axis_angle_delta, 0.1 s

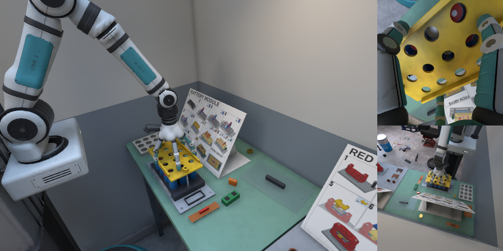R 478 -55 132, -1 0 -100, 100 3 -1, 149, tips 0 -84 147, 89 -29 145, 48 66 148, -48 66 147, -89 -29 145. Base. Camera 234 -721 656, 38 78 -49, 87 -48 -10

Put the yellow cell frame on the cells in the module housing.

position: 0.1 0.0 -0.6; gripper: 13.4; thumb: 0.0 2.8 0.3; index: 0.0 0.0 0.0; middle: -0.8 -2.3 0.3; ring: 0.8 -2.3 0.2; little: -0.1 0.0 0.0
